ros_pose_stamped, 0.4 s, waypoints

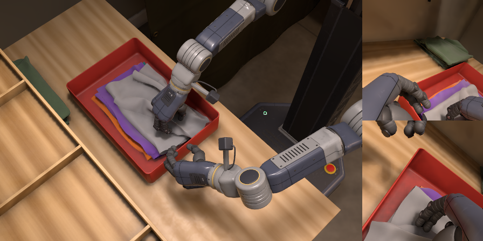R 439 -174 53, -11 1 -99, 99 -6 -11, 32, tips 15 23 124, 24 70 125, 6 71 125, -10 40 66, -21 39 60. L 505 -59 150, -39 -72 -57, -90 42 8, 24, tips 15 -28 124, 24 -66 125, 7 -67 125, -10 -40 66, -21 -39 60. Base. Camera 759 272 1079, -29 -37 -88, -74 67 -4
right_pose: {position: {x: 0.4388, y: -0.1737, z: 0.0531}, orientation: {x: -0.729, y: -0.683, z: 0.036, w: 0.040}}
right_gripper: {position: 0.0321}
right_thumb: {thumb_x: 0.0146, thumb_y: 0.0233, thumb_z: 0.1241}
right_index: {index_x: 0.0239, index_y: 0.0703, index_z: 0.1254}
right_middle: {middle_x: 0.0062, middle_y: 0.0706, middle_z: 0.1254}
right_ring: {ring_x: -0.0099, ring_y: 0.0400, ring_z: 0.0664}
right_little: {little_x: -0.0209, little_y: 0.0387, little_z: 0.0598}
left_pose: {position: {x: 0.5050, y: -0.0592, z: 0.1499}, orientation: {x: 0.492, y: -0.737, z: 0.218, w: 0.409}}
left_gripper: {position: 0.0237}
left_thumb: {thumb_x: 0.0146, thumb_y: -0.0276, thumb_z: 0.1240}
left_index: {index_x: 0.0240, index_y: -0.0660, index_z: 0.1254}
left_middle: {middle_x: 0.0066, middle_y: -0.0667, middle_z: 0.1252}
left_ring: {ring_x: -0.0098, ring_y: -0.0402, ring_z: 0.0661}
left_little: {little_x: -0.0210, little_y: -0.0394, little_z: 0.0598}
base: {forward: 0.0000, left: 0.0000, turn_left: 0.000}

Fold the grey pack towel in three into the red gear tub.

right_pose: {position: {x: 0.4390, y: -0.1736, z: 0.0530}, orientation: {x: -0.729, y: -0.683, z: 0.033, w: 0.035}}
right_gripper: {position: 0.0220}
right_thumb: {thumb_x: 0.0146, thumb_y: 0.0283, thumb_z: 0.1241}
right_index: {index_x: 0.0239, index_y: 0.0653, index_z: 0.1254}
right_middle: {middle_x: 0.0062, middle_y: 0.0656, middle_z: 0.1254}
right_ring: {ring_x: -0.0099, ring_y: 0.0401, ring_z: 0.0664}
right_little: {little_x: -0.0206, little_y: 0.0386, little_z: 0.0598}
left_pose: {position: {x: 0.5049, y: -0.0593, z: 0.1499}, orientation: {x: 0.492, y: -0.737, z: 0.218, w: 0.409}}
left_gripper: {position: 0.0239}
left_thumb: {thumb_x: 0.0143, thumb_y: -0.0271, thumb_z: 0.1244}
left_index: {index_x: 0.0240, index_y: -0.0664, index_z: 0.1254}
left_ring: {ring_x: -0.0099, ring_y: -0.0410, ring_z: 0.0653}
left_little: {little_x: -0.0208, little_y: -0.0394, little_z: 0.0599}
